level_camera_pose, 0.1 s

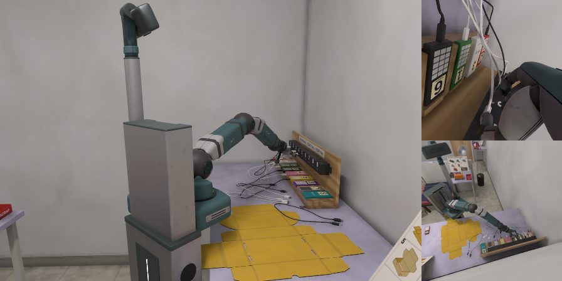R 479 432 1647, 88 41 22, -23 -2 97, 11, tips 18 28 107, 18 65 108, 6 43 69. Base. Camera 580, -1 20 98, 100 3 0
R620608662588541522477498597011t500500500i500500500m500500500 B500500500

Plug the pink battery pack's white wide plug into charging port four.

R619608662591534524474500597012i499500500m500500504
